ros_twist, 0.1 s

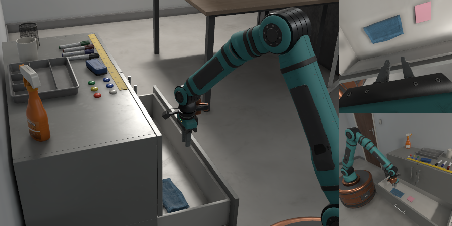R 359 672 237, 0 0 -100, 71 71 0, 30. Camera -1091 67 1276, 78 37 -50, 43 -90 1

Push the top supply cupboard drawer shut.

twist: {linear: {x: 0.048, y: -0.047, z: -0.001}, angular: {x: 0.30, y: 0.31, z: -0.09}}
gripper: {position: 0.020}
